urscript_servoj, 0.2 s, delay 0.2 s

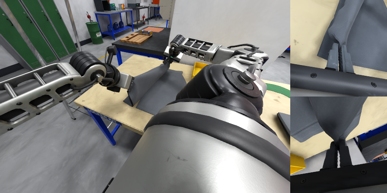R joints 110 111 -110 91 -128 62 -104, 295 -737 97, 28 -58 -77, 96 14 24, 7. L joints 88 -17 -88 81 -106 50 21, 329 -316 155, 9 -69 -71, -99 -14 1, 4. Torso joints 349. Base. Head -57 46. Camera 84 -68 423, 38 -59 -72, -84 -54 0
servoj([1.9139, 1.9291, -1.9206, 1.5852, -2.2362, 1.0883, -1.8129]) # right
rq_move(240) # right
servoj([1.5364, -0.2973, -1.5366, 1.4096, -1.8564, 0.8672, 0.3626]) # left
rq_move(245) # left
set_torso([0.349])
set_base([0.000, 0.000, 0.0000])
set_head([-0.9983, 0.7996])

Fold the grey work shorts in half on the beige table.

servoj([1.8862, 1.7872, -1.9564, 1.5102, -2.2126, 1.0592, -1.7438]) # right
rq_move(238) # right
servoj([1.5273, -0.2661, -1.5205, 1.3397, -1.8023, 0.8641, 0.2613]) # left
rq_move(252) # left
set_base([-0.026, 0.000, -0.0275])
